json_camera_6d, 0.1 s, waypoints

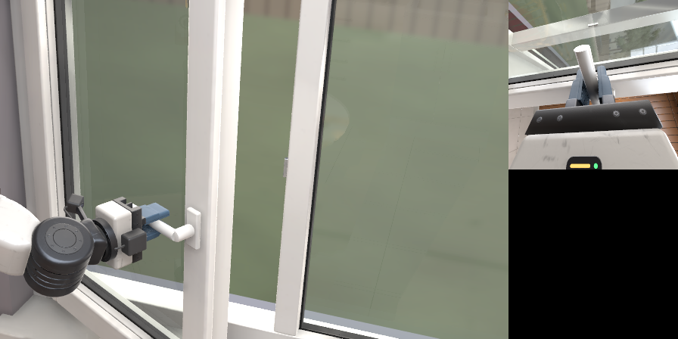R -162 82 1265, 71 -27 66, 6 -90 -43, 17. Camera 2041, 6 -90 -43
{"arm": {"position": [-0.162, 0.082, 1.265], "rotation": [-0.705, -0.338, 0.623, 0.056, -0.903, -0.427], "gripper": 0.017}}

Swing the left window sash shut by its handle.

{"arm": {"position": [-0.104, 0.057, 1.320], "rotation": [-0.823, -0.284, 0.493, 0.057, -0.903, -0.426], "gripper": 0.000}}
